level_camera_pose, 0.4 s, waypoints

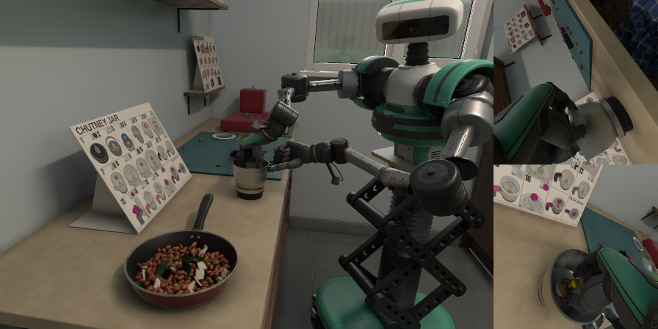R 21 360 1015, -1 100 1, -74 -1 67, 15, tips 15 26 124, 15 69 125, 6 44 70, -10 41 62, -22 40 57. L 87 350 1030, -92 31 -24, 25 -1 -97, 12, tips 15 -28 124, 15 -65 125, 6 -45 62, -10 -43 56, -22 -42 51. Base. Camera 1244, 1 32 95, 100 -3 0
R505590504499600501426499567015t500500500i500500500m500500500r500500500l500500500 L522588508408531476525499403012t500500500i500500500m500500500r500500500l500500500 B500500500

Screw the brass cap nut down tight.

R505590503501600500400501498014t500499500i500499500m500500503r500500502l500500502 L522588508408531476525499403000t505465485i507535483r500501500l501501500
